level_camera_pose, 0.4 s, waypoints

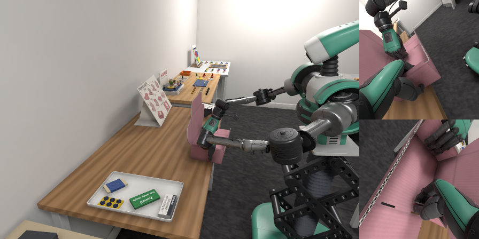R 182 637 1172, -12 92 37, -52 26 -82, 0, tips 16 36 124, 20 49 123, 5 47 123, -12 46 120, -27 48 109. L 164 631 958, 5 99 13, -29 14 -95, 6, tips 16 -41 121, 21 -62 124, 4 -63 124, -12 -69 121, -27 -86 110. Base. Camera 1437, 0 40 92, 100 -1 0
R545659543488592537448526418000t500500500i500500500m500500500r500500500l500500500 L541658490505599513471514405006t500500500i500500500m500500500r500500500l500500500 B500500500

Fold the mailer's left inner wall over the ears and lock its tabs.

R546660543488592537448526418000t501530486i499487494m500494497l501499500 L541657489508596526472527408000t501481491i499516494m500508497r500503500l499496499
